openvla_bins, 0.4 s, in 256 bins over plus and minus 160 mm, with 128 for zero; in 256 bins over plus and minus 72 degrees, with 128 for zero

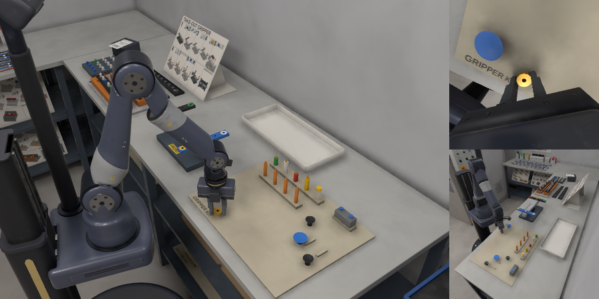R -22 195 1340, 3 80 59, 99 5 -13, 29. Camera 972, -3 -81 -59

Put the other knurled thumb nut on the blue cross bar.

128 122 124 128 128 128 1
